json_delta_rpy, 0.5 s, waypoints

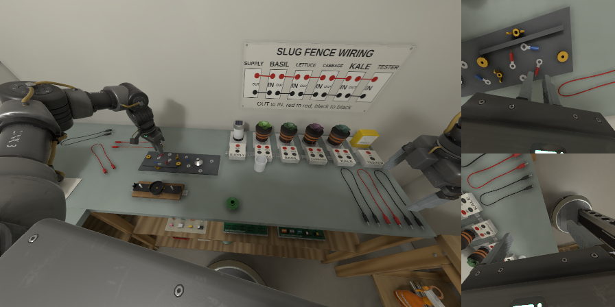R 428 -354 271, 0 0 -100, -100 -7 0, 110. L 549 500 53, 0 0 -100, 32 95 0, 20. Base. Camera 126 19 618, 64 16 -75, 24 -97 0

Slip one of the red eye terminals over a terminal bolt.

{"right": {"position": {"x": -0.2, "y": -0.2, "z": 0.0}}, "left": {"position": {"x": -2.7, "y": -1.8, "z": -32.4}, "rotation": {"roll": 0.0, "pitch": 0.0, "yaw": -0.5}}, "base": {"forward": 0.3, "left": 0.0, "turn_left": 0.0}}
